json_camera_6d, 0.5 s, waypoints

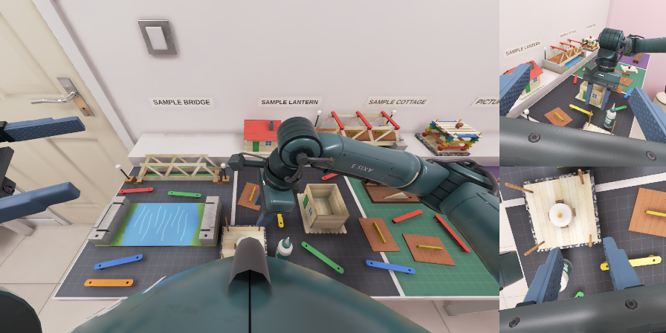R 26 105 427, -23 69 69, -7 -72 69, 45. L -228 -15 227, 89 -27 36, 43 73 -53, 110. Base. Head 0 46. Camera 515, 0 -69 -72
{"right": {"position": [0.026, 0.105, 0.427], "rotation": [-0.970, -0.109, -0.216, -0.073, -0.719, 0.692], "gripper": 0.045}, "left": {"position": [-0.228, -0.015, 0.227], "rotation": [0.116, -0.631, -0.767, 0.432, 0.728, -0.533], "gripper": 0.110}, "base": [0.000, 0.000, 0.000], "head": [0.000, 0.803]}

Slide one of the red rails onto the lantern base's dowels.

{"right": {"position": [0.186, 0.017, 0.519], "rotation": [-0.937, 0.015, -0.348, -0.261, -0.692, 0.673], "gripper": 0.045}, "left": {"position": [-0.227, -0.015, 0.227], "rotation": [0.116, -0.631, -0.767, 0.432, 0.727, -0.533], "gripper": 0.110}, "base": [0.000, 0.000, 0.000], "head": [0.000, 0.803]}
